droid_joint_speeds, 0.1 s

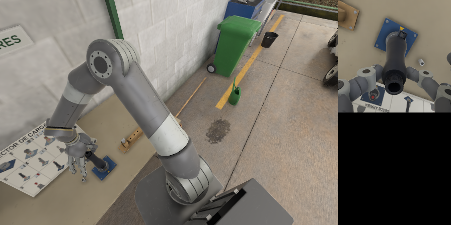R joints -5 42 39 109 -49 48 -79, 474 312 190, -1 3 -100, -67 74 3, 33, tips 0 -30 174, 30 94 177, 0 26 176, -30 95 176. Torso joints 900. Base. Camera 1 115 942, 50 -34 -80, -57 -82 0

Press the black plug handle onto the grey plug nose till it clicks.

[0.00, 0.00, 0.00, 0.00, 0.00, 0.00, 0.00, 0.79, 0.000, -0.022, 0.000, 0.000, 0.000, 0.000, 0.000, 0.021, 0.001, 0.000, 0.000, 0.000, 0.000, 0.000, 0.000, 0.00]
